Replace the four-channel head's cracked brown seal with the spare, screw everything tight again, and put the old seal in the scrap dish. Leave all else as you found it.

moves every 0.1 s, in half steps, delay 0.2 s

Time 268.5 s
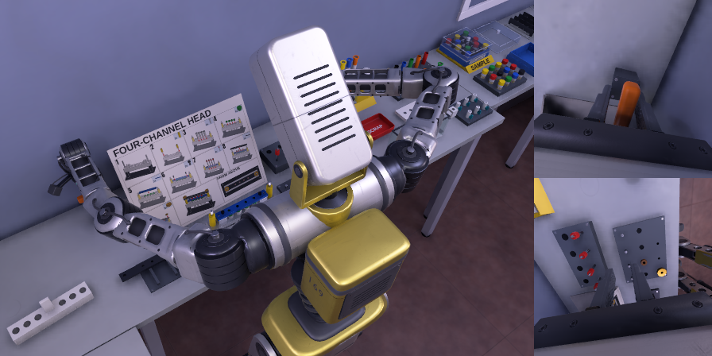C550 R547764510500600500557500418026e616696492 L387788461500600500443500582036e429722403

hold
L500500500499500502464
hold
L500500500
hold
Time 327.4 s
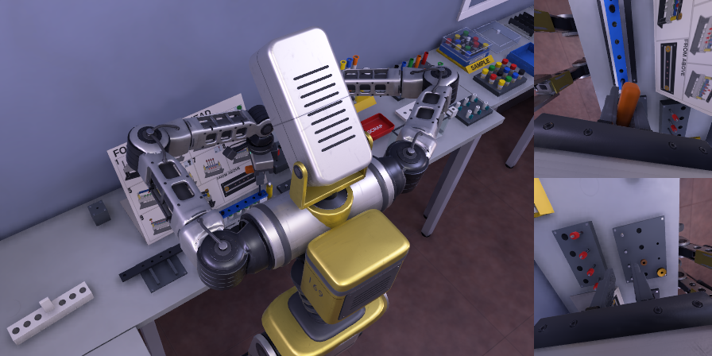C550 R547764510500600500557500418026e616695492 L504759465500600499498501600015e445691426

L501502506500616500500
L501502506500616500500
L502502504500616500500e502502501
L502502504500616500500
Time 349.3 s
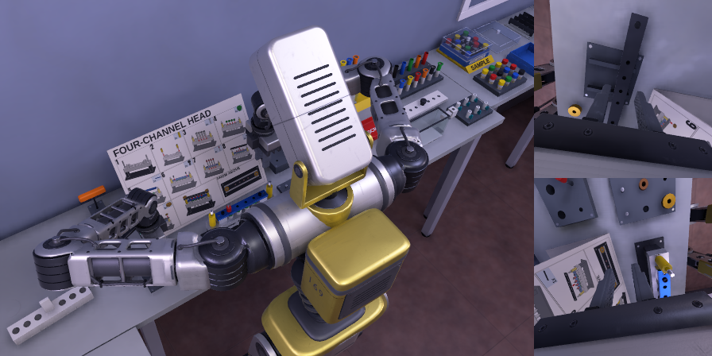C550 R509767494500600499557500418027e579696500 L435790425500600500443500582038e414702364

R551514590
R552516588
R547518585
R538526569
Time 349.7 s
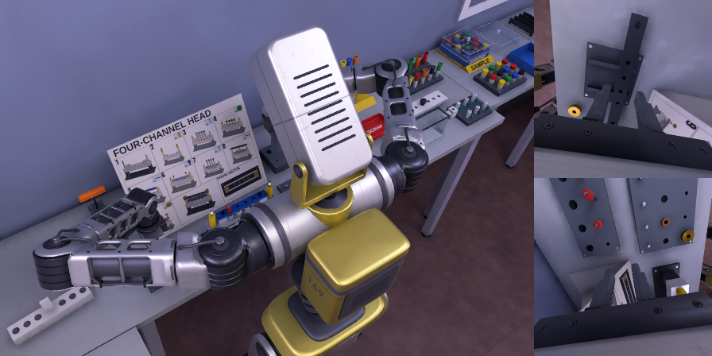C550 R521771513500600499557500418027e589697500 L435790425500600500443500582038e414702364

R527540549
R517552528
R507556512
R501550503
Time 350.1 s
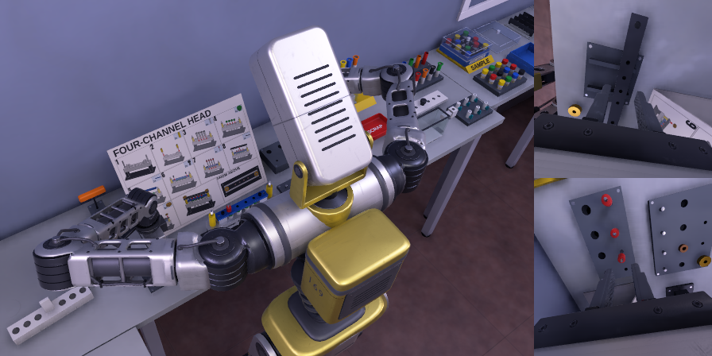C550 R528779524500600499557499418027e591701500 L435790425500600500443500582038e414702364

R498536499
R498520499
R500508500
R500502500
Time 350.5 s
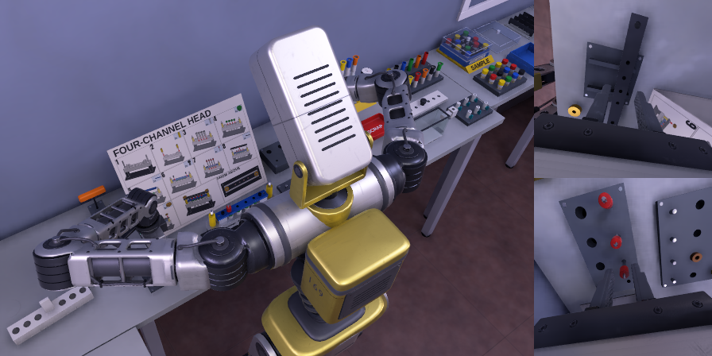C550 R528787525500600499557499418027e590705499 L435790425500600500443500582038e414702364

hold
hold
R500500500502500501473
hold
R500500500500500500500
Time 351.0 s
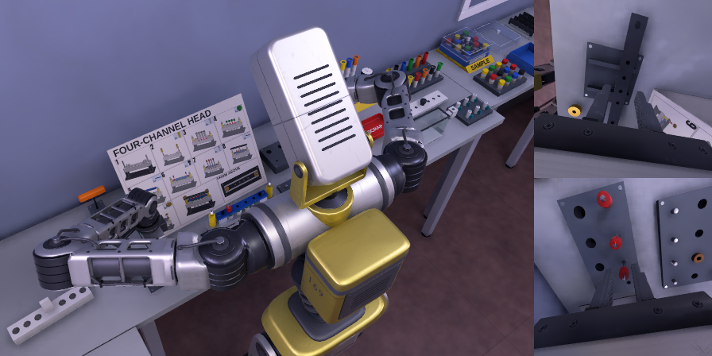C550 R528788525500600500557500418027e589705499 L435790425500600500443500582038e414702364

hold
hold
hold
R499498502
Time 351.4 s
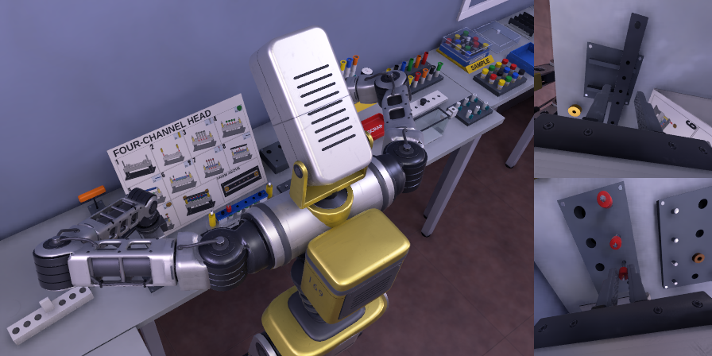C550 R528788525500600500557500418013e590705499 L435790425500600500443500582038e414702364

hold
R499492502
R499482502
R499462502
R499442502
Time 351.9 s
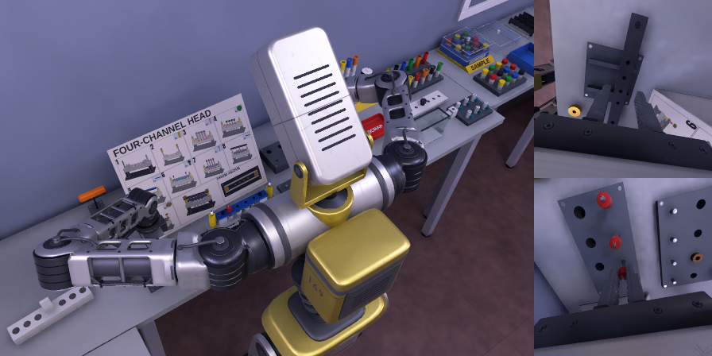C550 R528787525500600500557500418012e590705499 L435790425500600500443500582038e414702364

R496430492e512464501
R488430475e509462501
R476442453e497472501
R465462430e484482502
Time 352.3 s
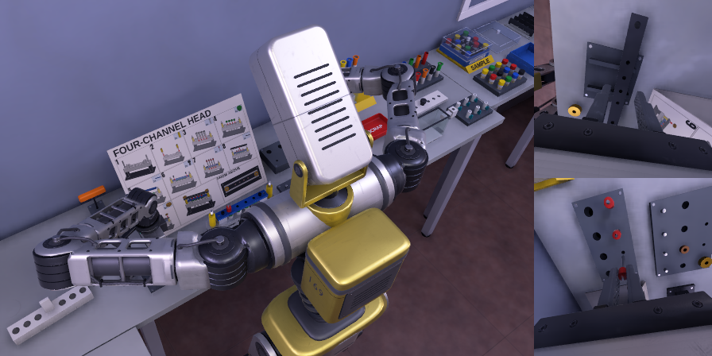C550 R527773523500600500557501418012e592700499 L435790425500600500443500582038e414702364

R454472414e474484502
R452478407e464488503
R451480404e456488501
R451480404e450488500
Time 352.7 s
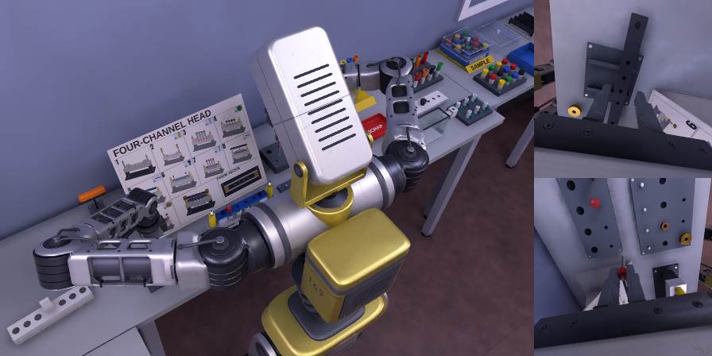C550 R518765507500600501557501418012e589694500 L435790425500600500443500582038e414702364

R451480404e443490498
R451480404e434488494
R450482406
R450482406
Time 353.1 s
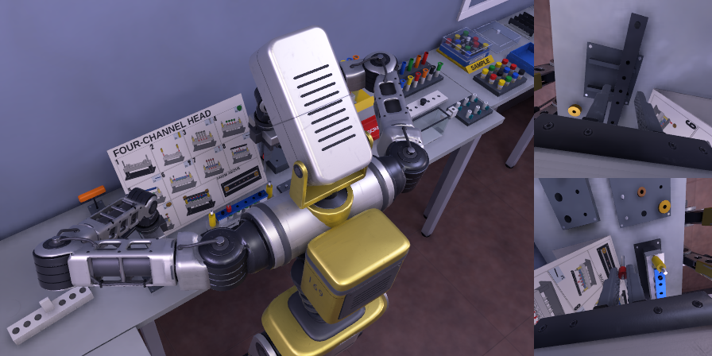C550 R507761486500600501557501418012e578692500 L435790425500600500443500582038e414702364

R452480407
R454480411
R461486425
R472496445
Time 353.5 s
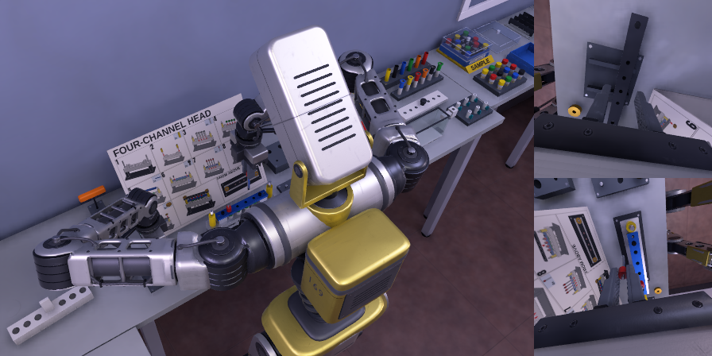C550 R496756466500600501557501418012e562690497 L435790425500600500443500582038e414702364

R482508466
R491518484
R498518496
R500510500
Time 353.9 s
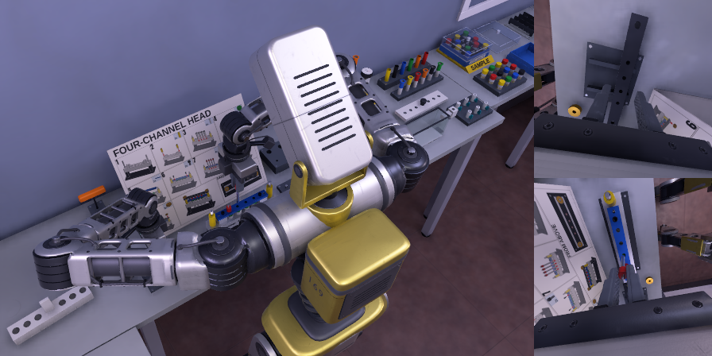C550 R490756455500600500557500418012e551689493 L435790425500600500443500582038e414702364

hold
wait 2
R502506501
R502512501
R502514501
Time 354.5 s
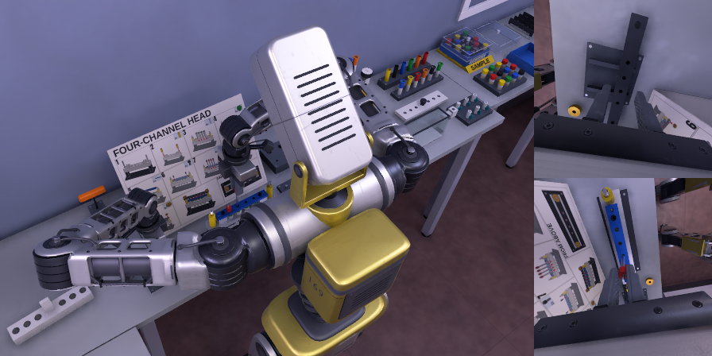C550 R490758455500600500557500418012e550691493 L435790425500600500443500582038e414702364

R501512503
hold
R500502500
hold
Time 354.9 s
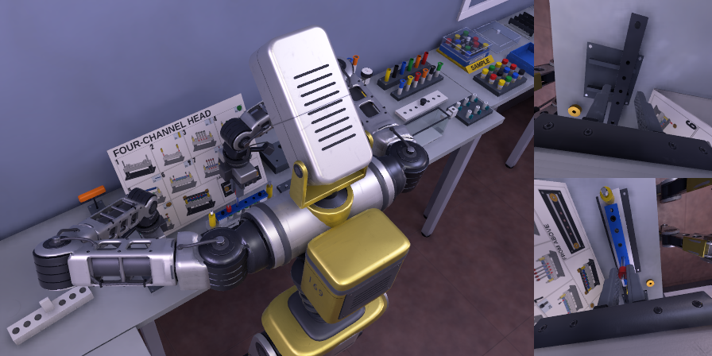C550 R490761455499600500557500418012e550692493 L435790425500600500443500582038e414702364

hold
R500512500
R500526500
R500540500
R502554501
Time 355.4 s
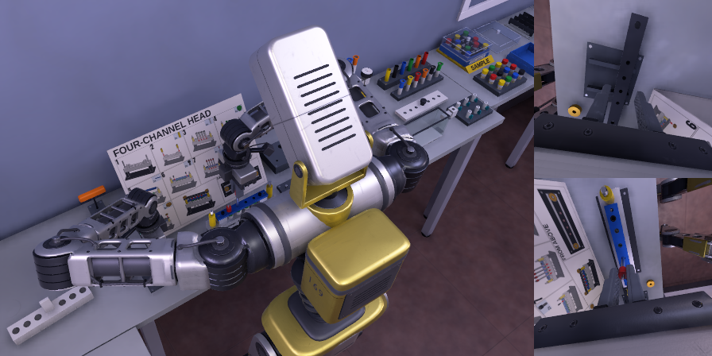C550 R490762455500600500557500418012e550693493 L435790425500600500443500582038e414702364

R502558501
R502554501e491520496
R502544501e493516496 Le499494502
R502534501
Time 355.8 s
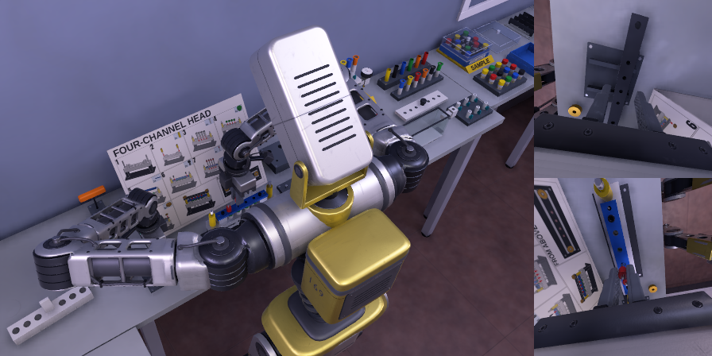C550 R490770455499600500557500418012e549697493 L435790425500600500443500582038e414702364

R502524501
hold
hold
hold
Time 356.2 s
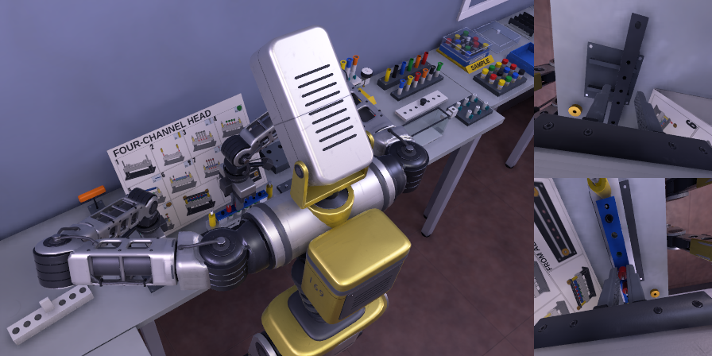C550 R490775455499600500557501418012e548699492 L435790425500600500443500582038e414701365

R502520501501500498515
hold
hold
R500498500499500502500
R501496498
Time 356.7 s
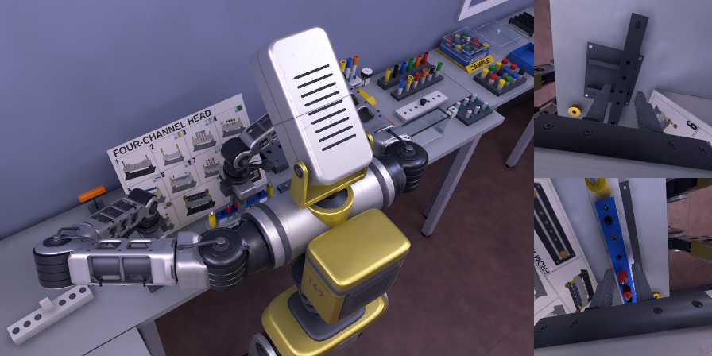C550 R490777455500600501557500418027e548700492 L435790425500600500443500582038e414702365

R500488500
R500474500
R500452500
R502436504
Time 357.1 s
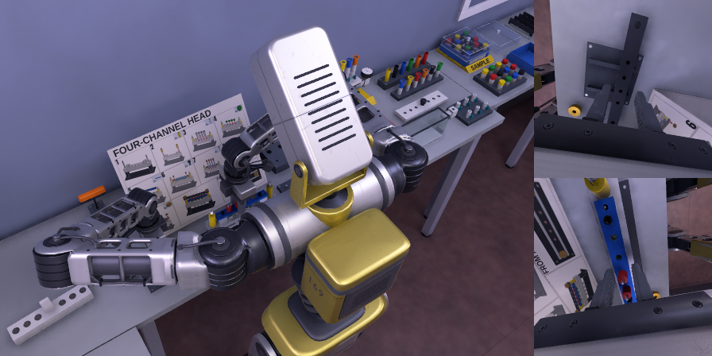C550 R490776455500600500557500418027e549699493 L435790425500600500443500582038e414701365

R509440516
R518456531
R532480553
R543500572
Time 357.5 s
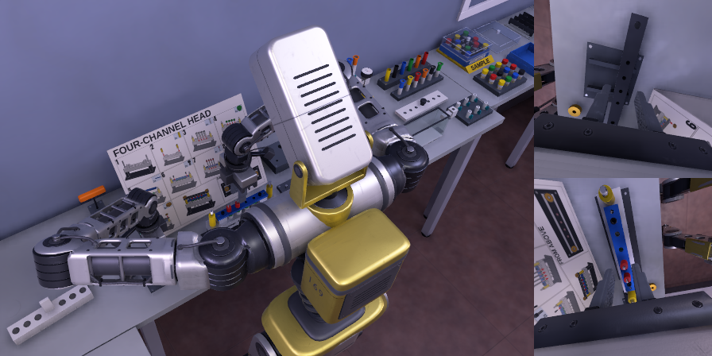C550 R491764457499600500557500418027e551693494 L435790425500600500443500582038e414701365

R551512585
R553516589
R555516590
R554516592
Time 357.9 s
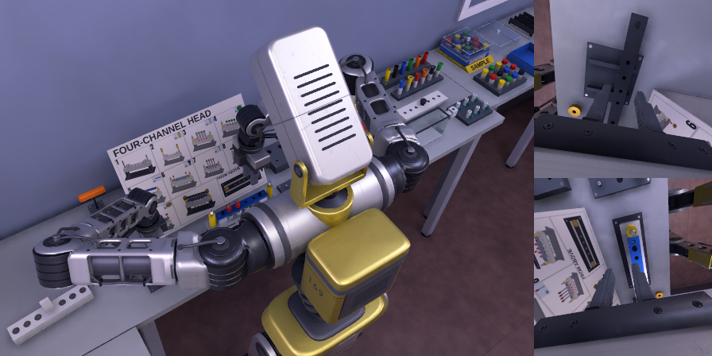C550 R500763471499600500557500418027e565692498 L435790425500600500443500582038e414701365

R554516592e563500504
R552516591
R552514591
R555514590
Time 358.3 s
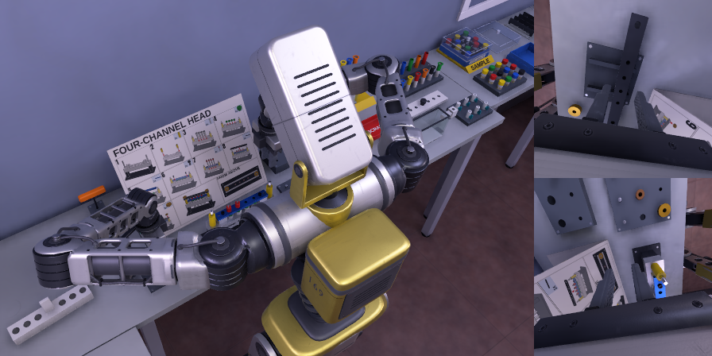C550 R513766491500600500557500418027e582694500 L435790425500600500443500582038e414701365

R555514590
R553516589
R551516590
R548518583
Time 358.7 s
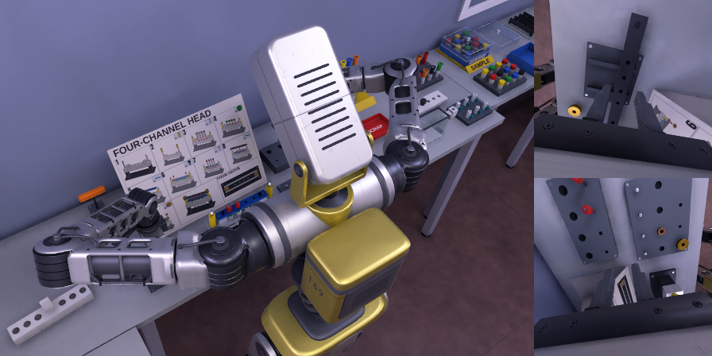C550 R527770514500600500557500418027e596696499 L435790425500600500443500582038e414701365

R537532563
R524546543
R513554521
R503554507
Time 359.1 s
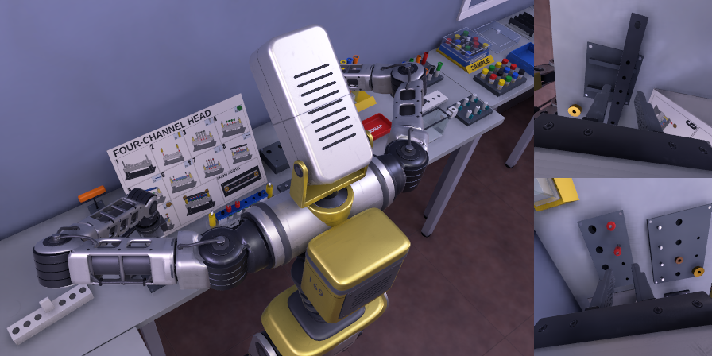C550 R536776529500600500557500418027e597700499 L435790425500600500443500582038e414701365

R499544502
R500530500
R501516498
hold
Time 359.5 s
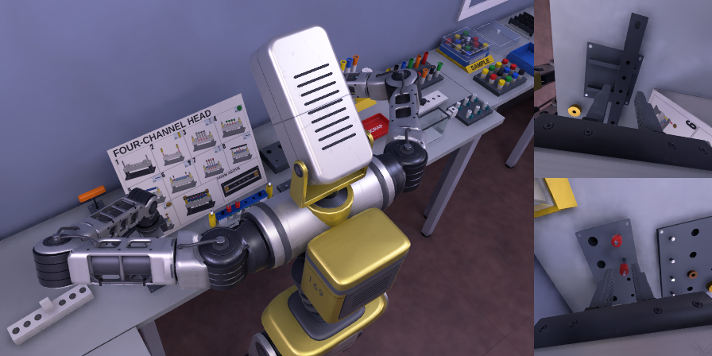C550 R537786531500600500557500418027e595704499 L435790425500600500443500582038e414701365

hold
hold
hold
R500500500500500500473
hold
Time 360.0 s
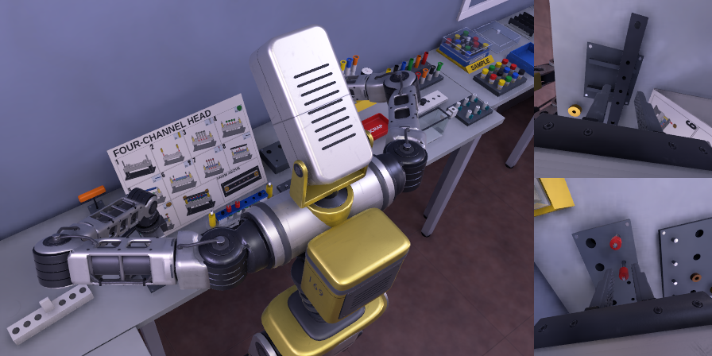C550 R537788531500600500557500418027e595705499 L435790425500600500443500582038e414701365

hold
R499500502
R499498502
R499488502
R499476502e504480501
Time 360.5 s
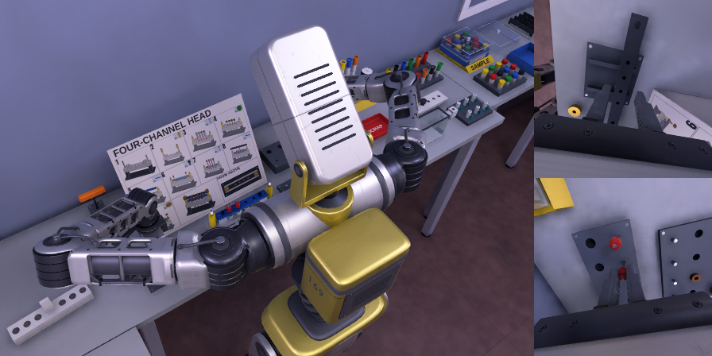C550 R537788531500600500557500418012e595705499 L435790425500600500443500582038e414701365

R499456502
R497438501
R492430490
R488434475
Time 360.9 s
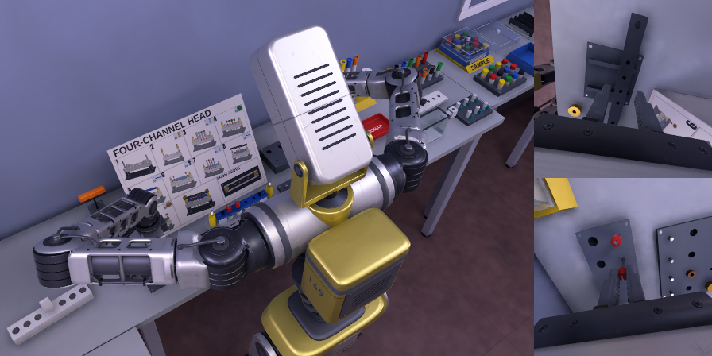C550 R537781531500600499557499418012e597700499 L435790425500600500443500582038e414701365

R475450452
R462466431
R454476418
R453480413
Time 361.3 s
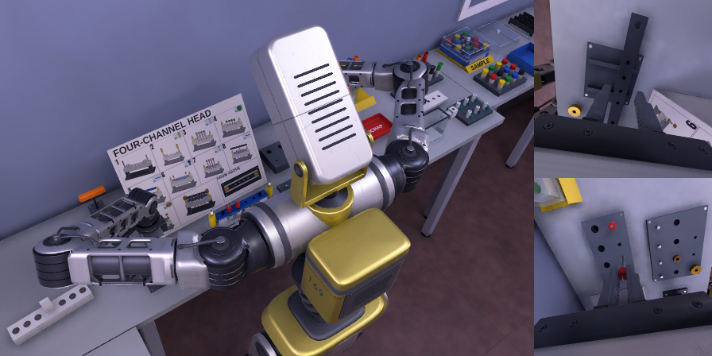C550 R534769525500600500557500418012e598696498 L435790425500600500443500582038e414701365

R452482410
R451482412e456484504
R451482412
R451482412
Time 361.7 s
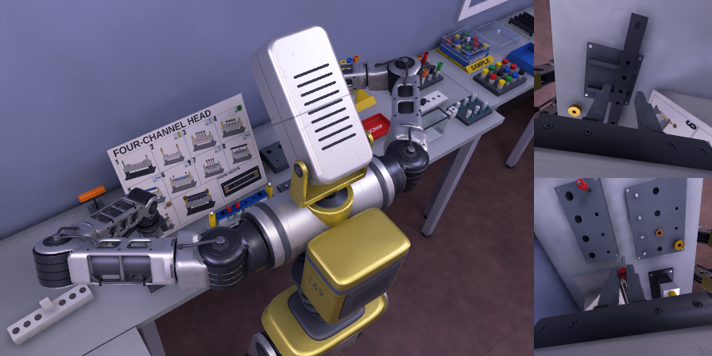C550 R523764507500600500557500418012e593693499 L435790425500600500443500582038e414701365

R451482412
R451482412
R451482412
R451482412
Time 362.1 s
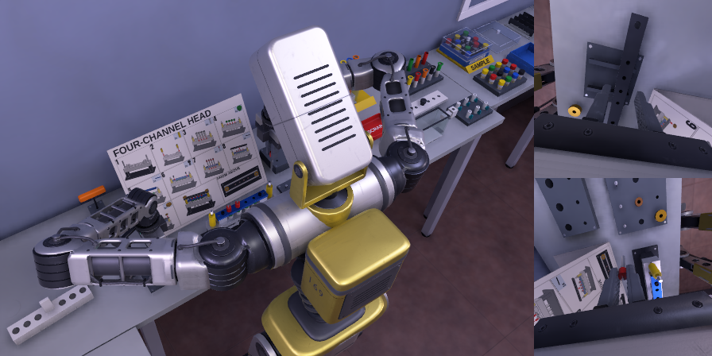C550 R512760487500600500557500418012e581690500 L435790425500600500443500582038e414701365

R455484417e425484483
R458486426
R469494443
R478504461
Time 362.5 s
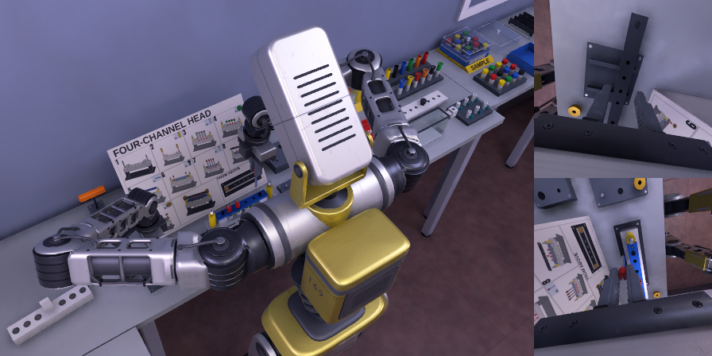C550 R501756468500600500557500418012e565688498 L435790425500600500443500582038e414701365

R489514481
R496520492
R500514500
R500504500
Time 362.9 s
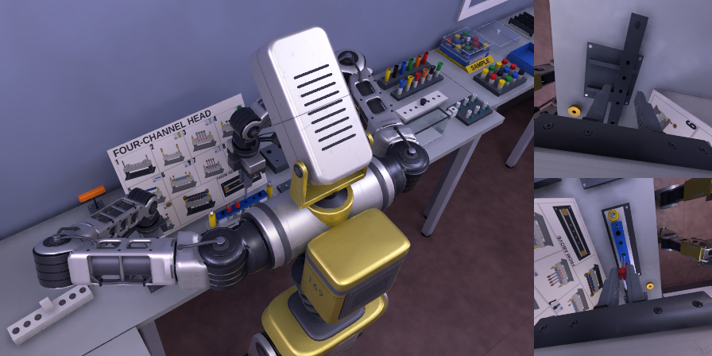C550 R495757459500600500557500418012e556688495 L435790425500600500443500582038e414701365

hold
hold
hold
R500506500
R499512502
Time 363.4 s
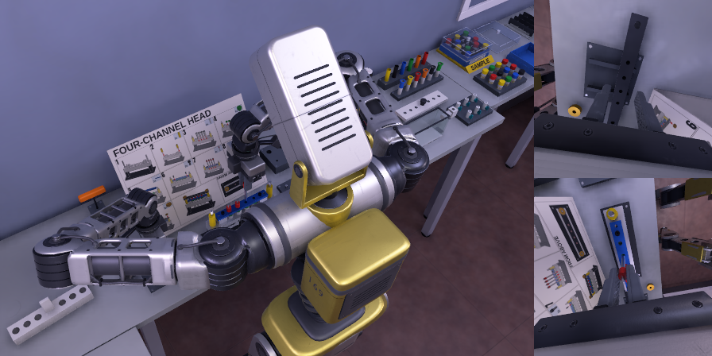C550 R495758459500600500557500418012e556689495 L435790425500600500443500582038e414701365

R501514503
R502514501
R500508500
hold
